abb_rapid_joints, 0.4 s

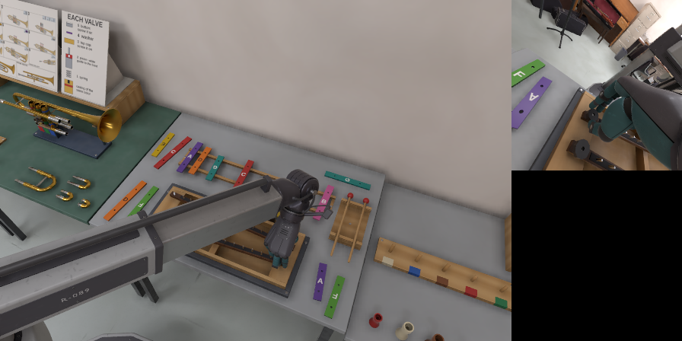R joints 14 77 277 -18 -109 149, 661 -223 69, -1 0 -100, -96 -27 1, 20, tips 11 29 121, 25 62 123, 6 65 123, -9 28 65, -16 30 56. Torso joints 701. Base. Camera 263 -474 1000, 48 43 -76, 68 -74 1
MoveAbsJ [14.0,76.8,277.3,-18.4,-109.5,149.1], vmax, fine, tool0;
g_MoveTo 20.0;
Set_thumb [10.7,28.6,121.3];
Set_index [24.6,62.3,122.8];
Set_middle [6.3,64.9,122.5];
Set_ring [-8.5,28.2,65.3];
Set_little [-16.5,30.5,55.7];
Set_torso [701.1];
Set_base [0.0,0.0,0.0];

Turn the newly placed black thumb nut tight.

MoveAbsJ [10.0,75.5,192.8,-36.2,-86.1,109.1], vmax, fine, tool0;
g_MoveTo 26.5;
Set_thumb [11.1,26.1,121.3];
Set_index [24.6,65.9,122.8];
Set_middle [6.3,68.9,122.6];
Set_ring [-8.0,28.2,66.3];
Set_little [-15.7,30.4,56.0];
